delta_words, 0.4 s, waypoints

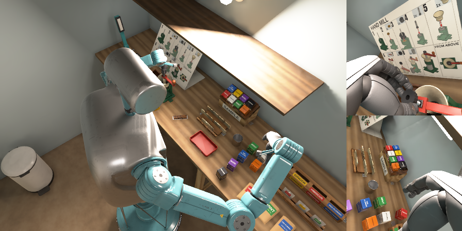R 385 934 502, 1 100 0, 19 0 98, 96, tips 15 -11 123, 24 104 125, 6 105 126. L -65 1050 1099, 0 100 0, -3 0 -100, 21, tips 15 -29 124, 24 -65 125, 6 -64 125. Base. Camera 2069, -1 81 59, 100 1 0

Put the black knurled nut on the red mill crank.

Rt501500501i500501500m500500500 L right 1 down 5 near 2 tipaway 0 close 15t501488497i499505499m500507497 B500500500
